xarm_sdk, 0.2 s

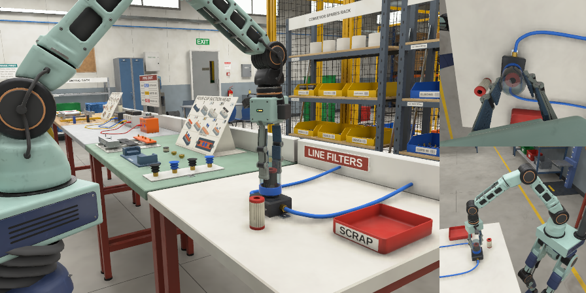R 505 -252 115, 0 -1 -100, 100 -3 0, 55. Base. Camera -289 -665 339, 80 58 -18, 58 -81 -3
arm.set_servo_cartesian([505.5, -251.5, 115.0, 180.0, 0.5, 88.2])
arm.set_gripper_position(337)
base.move(0.0, 0.0, 0.0)

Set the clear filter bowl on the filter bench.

arm.set_servo_cartesian([505.5, -251.5, 117.0, 180.7, 0.4, 109.7])
arm.set_gripper_position(253)
base.move(-0.1, 0.1, 0.0)
